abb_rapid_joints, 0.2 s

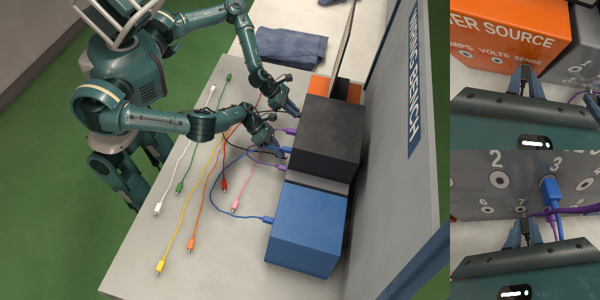R joints 91 -7 -122 75 43 -74 -87, 588 34 55, 78 -20 -59, 1 -94 33, 17. L joints 96 46 -119 104 29 -50 -89, 604 225 95, 78 1 -62, 0 -100 -1, 17. Torso joints 421. Base. Camera 643 -926 1166, -17 62 -76, 95 30 3
T_ROB_R: MoveAbsJ [90.8,-6.6,-122.3,75.3,43.1,-74.5,-86.9], vmax, fine, tool0;
T_ROB_R: g_MoveTo 16.8;
T_ROB_L: MoveAbsJ [96.2,46.3,-119.0,104.2,28.6,-50.1,-88.8], vmax, fine, tool0;
T_ROB_L: g_MoveTo 16.7;
Set_torso [420.5];
Set_base [0.0,0.0,0.0];

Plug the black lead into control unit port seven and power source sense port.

T_ROB_R: MoveAbsJ [90.9,-7.5,-121.7,74.7,43.6,-75.1,-87.2], vmax, fine, tool0;
T_ROB_R: g_MoveTo 1.1;
T_ROB_L: MoveAbsJ [96.3,46.4,-119.0,104.3,28.7,-50.2,-88.8], vmax, fine, tool0;
T_ROB_L: g_MoveTo 0.4;
Set_base [0.2,0.0,0.0];
